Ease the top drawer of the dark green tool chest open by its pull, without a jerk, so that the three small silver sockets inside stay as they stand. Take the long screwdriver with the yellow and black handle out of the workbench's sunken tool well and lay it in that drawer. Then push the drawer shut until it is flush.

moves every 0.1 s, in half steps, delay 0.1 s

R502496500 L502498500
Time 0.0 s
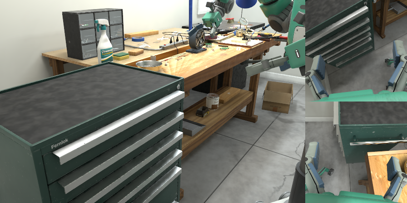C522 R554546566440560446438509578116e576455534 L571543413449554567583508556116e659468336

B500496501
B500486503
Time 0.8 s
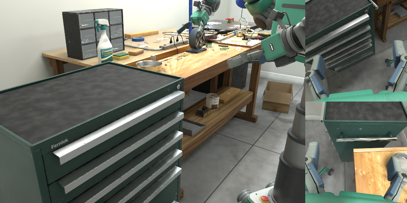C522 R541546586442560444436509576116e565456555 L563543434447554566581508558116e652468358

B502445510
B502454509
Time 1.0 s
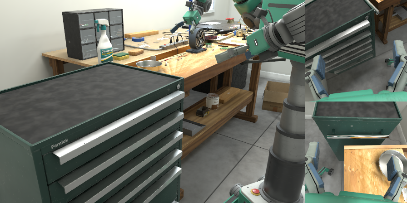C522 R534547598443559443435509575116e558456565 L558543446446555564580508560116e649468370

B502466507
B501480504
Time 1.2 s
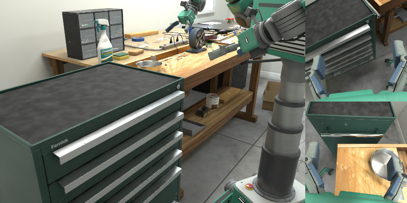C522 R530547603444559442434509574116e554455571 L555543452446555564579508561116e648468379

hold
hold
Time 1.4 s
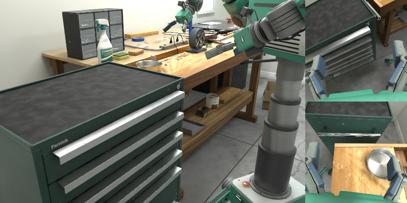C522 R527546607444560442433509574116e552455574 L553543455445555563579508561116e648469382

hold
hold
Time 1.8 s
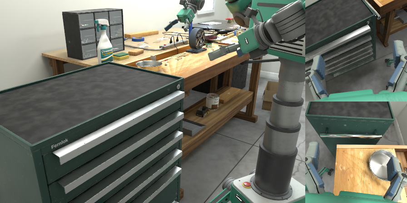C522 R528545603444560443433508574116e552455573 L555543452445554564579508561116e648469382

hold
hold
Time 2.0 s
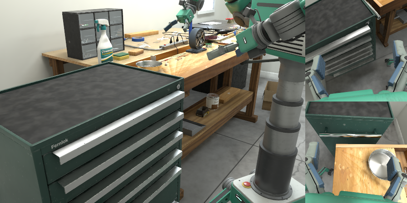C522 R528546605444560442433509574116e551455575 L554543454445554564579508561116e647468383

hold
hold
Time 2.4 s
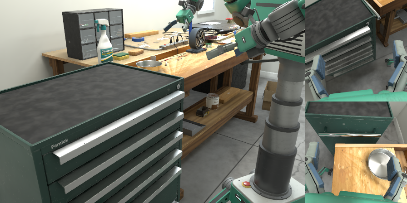C522 R528546605444560442433509574116e551455576 L554543454445554564579508561116e646468383

R502520500e498524498 L502520500e496524500
R502538500e498540498 L502538502e496540500
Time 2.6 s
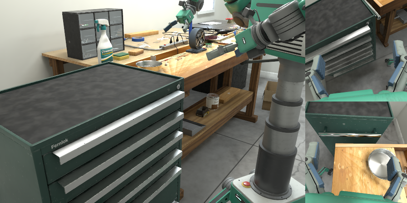C522 R528547605444560442433509574116e551456576 L554544454445554564579508561116e646469383

R502548500e496548500 L502548500e494550498
R502550500e494550502 L504550500e494552496
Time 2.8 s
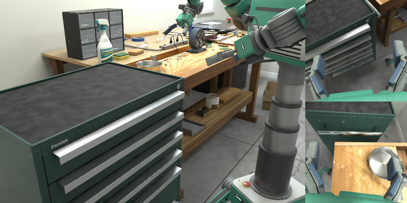C522 R528552605444560442433509574116e551460576 L554549454445554564579508561116e646473383

R502544500e496546500 L502544500e496550496
R502532500e504540492 L502534500e500538504
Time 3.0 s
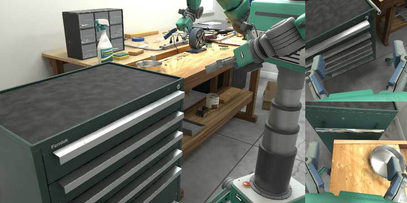C522 R527557605444560442433509574116e550465577 L554554454445554564579508561116e646478383

R504516500e508528488 Le502522508
L504502500
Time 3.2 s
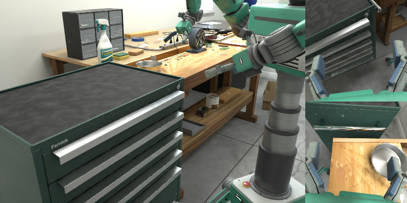C522 R527561605444560442433509574116e550469577 L554558454445554564579508561116e646482383

hold
R502496500
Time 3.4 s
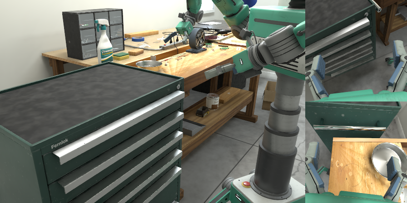C522 R528561605444560442433509574116e551470576 L554558454445554564579508561116e647483383

hold
hold
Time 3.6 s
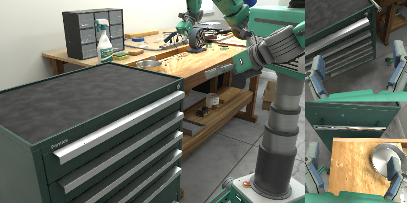C522 R528561605444560442433509574116e551470576 L554558454445554564579508561116e646483383

R500500506 L498502496498500504500
R494502514500498500500 L490506494494502510500
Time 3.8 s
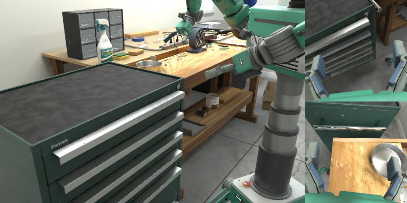C522 R527561606444560442433509574116e551470576 L554558454445554564579508561116e646483383

R484504526 L476516490490504518500
R477508536502496498500 L464524489486508526500
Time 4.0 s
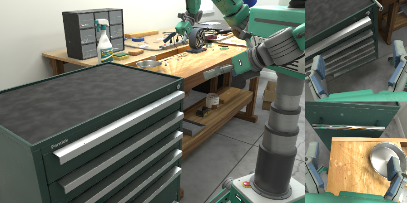C522 R526561607445560442433509573116e550471577 L553559453443553563579513560116e646485382

R469512551502496496500 L458530483485508532500
R463512559502494496495 L454530481483508536493
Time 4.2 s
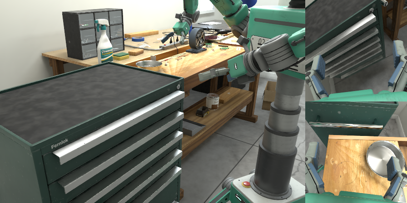C522 R524562612446561441432509572116e549472580 L548562452440551562579524557116e643491379

R461512563504494498500 L454530481483506536500
R461510563506492498483 L456530483483506536483
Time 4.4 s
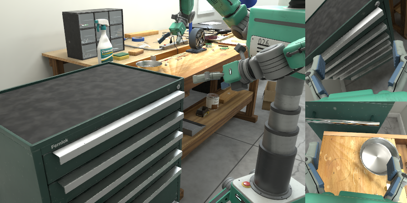C522 R520564616448562441431510571116e546475585 L544565451437548561577534554116e641500375

R459508563506492496500 L456530483483506534500
R459508563508490496484 L454532483483508534472
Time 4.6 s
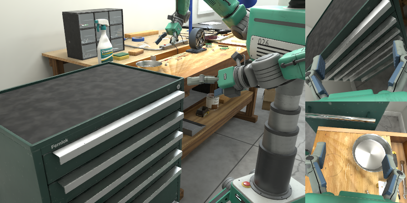C522 R515565625451564440428509569099e544477590 L538569449431542559572550548112e639509372

R457508563510490498500 L454530483483508536500
R457508561512490498486 L454532483483506536490
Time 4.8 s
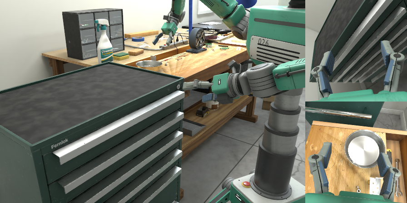C522 R510567631455566440425509566085e542480594 L533572447428537559567561542088e637518370

R457510559512490498500 L456532483483506536500
R457514557512490498488 L456532483483506536489
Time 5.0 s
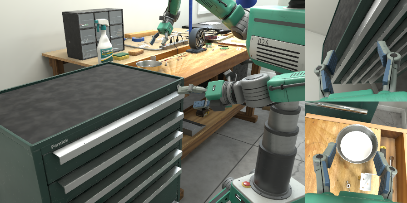C522 R506568638458569441423507563073e540484598 L528576445425532558559572536078e636529369

R455520555510490500500 L456532483483506536500
R453524553510492500496 L454532485483506534493
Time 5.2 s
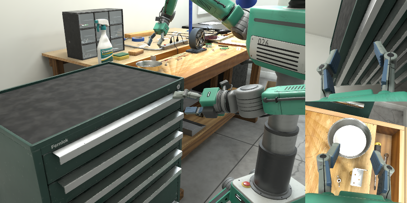C522 R501570644461572442421506560061e538487602 L523580444423526558550581530067e635540369

R455530551510494500500 L454532485483506534500
R455534549508494500500 L456530483483506536500
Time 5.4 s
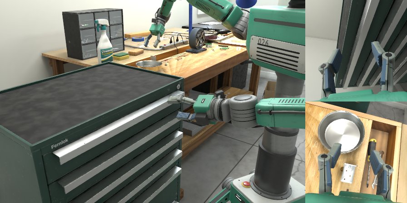C522 R496573649463574443419504558057e536492607 L518583442422521559541588523060e633550370

R457538545506494502500 L458532483483506536500
R457540543506496502500 L456532483483504536500
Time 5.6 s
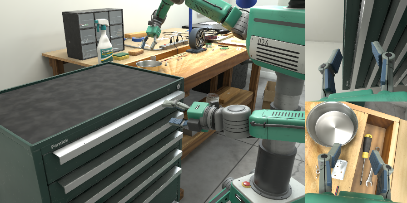C522 R491577654465575444417503556057e535497611 L513587440421514560529594516060e632561373

R461538537506498502500 L456530485483504534500
R467534533504498502500 L458528485483504532500
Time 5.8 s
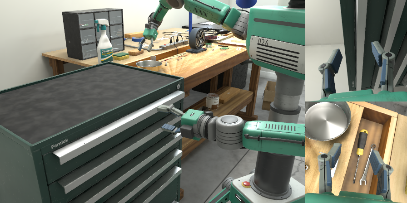C522 R487581658466576444416502555057e534503616 L509589439421510560520597511060e631572377

R476524522 L468522489487504528500
R486516516502500502500 L480516492490502520500
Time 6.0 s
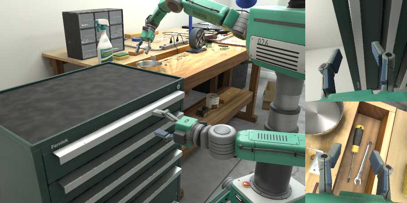C522 R483586662466576445416501554057e533508620 L503593437421503562507600503060e629580383

R494504506 L492506496
L500498496498500504500
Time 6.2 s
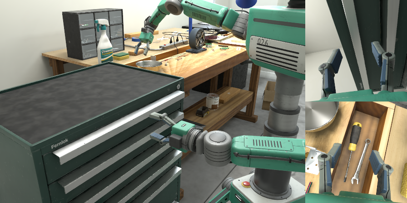C522 R481587664466577445416501554057e533511622 L501595437422500562501600500060e628585387

hold
hold
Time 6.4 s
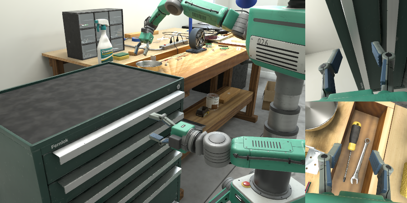C522 R481587664466577446416501554057e533511622 L501595437422500562500600500060e627585388

hold
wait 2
R506494498 L504494500
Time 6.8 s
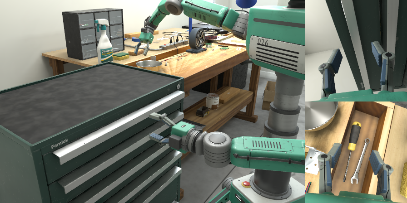C522 R481587664466577446416500554057e533511622 L501595437422500562500600500060e627585388

R506492498
hold
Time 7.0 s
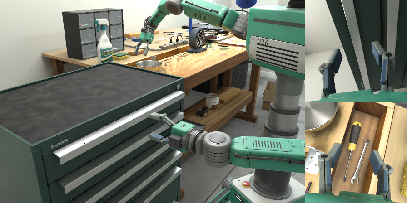C522 R481587663466577446416500554057e533511622 L501595437422500562500600500060e627585388

hold
hold
L492496506500498500497
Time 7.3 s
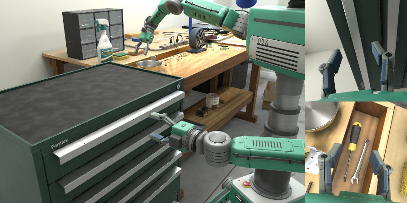C522 R481587663466577446416500554057e533511622 L501595437422500562500600500060e627585388

L480494516500498500492
L463494533
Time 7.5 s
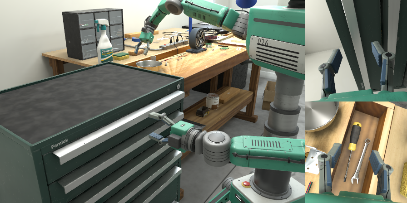C522 R481587663466577446416500554057e533511622 L500595437421500562500600500060e627585388

L449494545500500500487
L445494547
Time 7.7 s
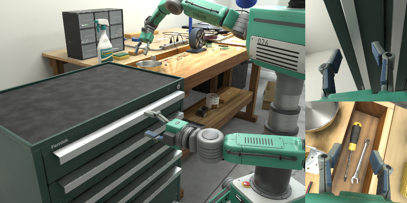C522 R481587663466577446416500554057e533511622 L496595441421500562500600500058e623585390

L453494541500500500479
L467496529
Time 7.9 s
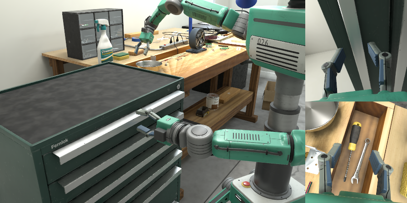C522 R481587664466577446416500554057e533511622 L489594446421500562500600500043e617584395

L476496518
L490496508
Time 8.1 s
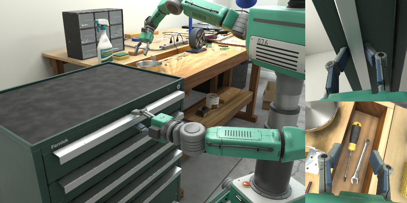C522 R481587664466577446416500554057e533511622 L486594449421500562500600500030e613584399

L498496502
hold
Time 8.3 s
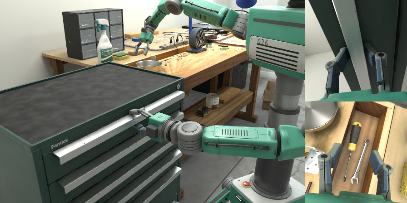C522 R481587664466577446416500554057e533511622 L485594450421500562500600500030e611583401

L504496498500500500470
hold
hold
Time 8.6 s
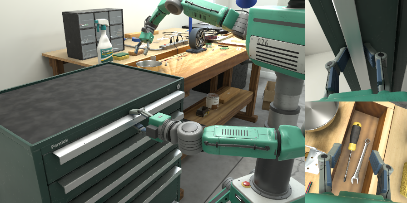C522 R481587663466577446416500554057e533511622 L485594450421500562500600500030e611583401

hold
hold
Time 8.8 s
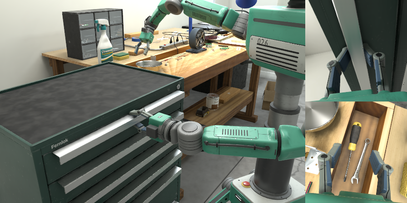C522 R481587663466577446416500554057e533511622 L485594450421500562500600500020e611583401

hold
hold
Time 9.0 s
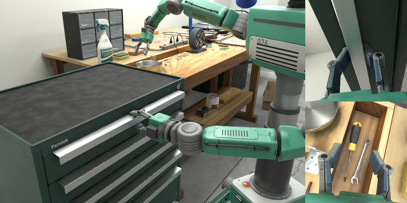C522 R481587663466577446416500554057e533511622 L485594450421500562500600500020e611584401

hold
hold
hold
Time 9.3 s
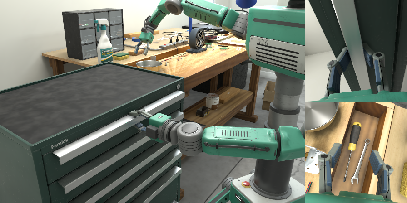C522 R481587664466577446416500554057e533511622 L485594450421499562499600500020e611584401

L504494498
L504494496
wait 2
L508494494
L514494490
L520494484
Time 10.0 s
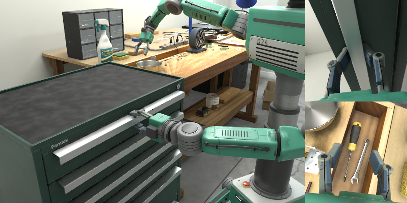C522 R481587664466577446416501554057e533510622 L485594450421499562499600500020e611584401

R506494498 L524494482
L528494477e516502486
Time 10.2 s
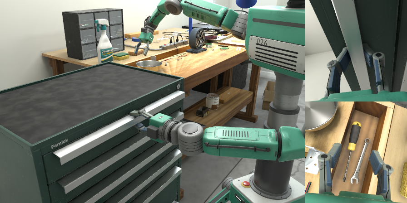C522 R481587664466577446416501554057e533510622 L485594449421499562499600501020e612584400

L532494475e518502484
L534494473e518498480
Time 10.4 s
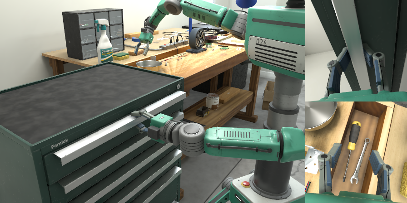C522 R481588664466577446416501554057e533510622 L487594449421499562499600501020e614585399

L534494473e518492478
L535494471e522492474
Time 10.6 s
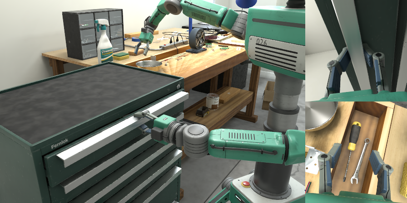C522 R481587664466577446416501554057e533510621 L489594447421499562499600501020e616586397

L541494465e529492467
L553494457e541492459
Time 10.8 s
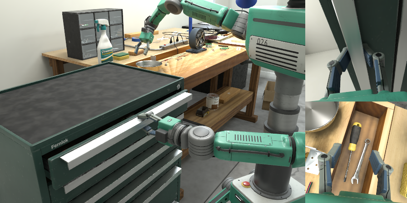C522 R481587663466577446416500554057e533510621 L492594444421499562499600501020e619586395

L563494449e551490455
L569494445e555488453
